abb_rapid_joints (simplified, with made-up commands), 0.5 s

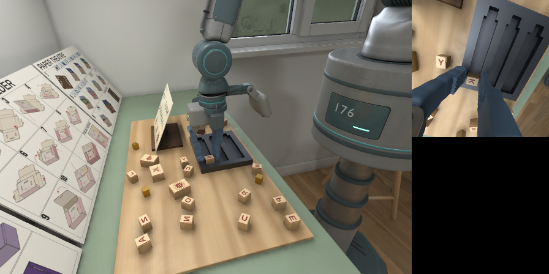R joints 19 53 110 1 17 -92, 502 -163 40, 0 0 -100, -95 31 0, 29. Torso joints 299. Base. Camera 768 242 381, -44 -74 -51, -84 53 -4
MoveAbsJ [19.1,53.2,109.7,0.8,17.0,-91.9], v10, fine, tool0;
g_MoveTo 28.7;
Set_torso [299.4];
Set_base [0.0,0.0,0.0];

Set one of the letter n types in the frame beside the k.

MoveAbsJ [17.4,50.1,110.1,0.2,19.5,-87.6], v50, fine, tool0;
g_MoveTo 33.7;
Set_base [0.0,0.1,0.0];
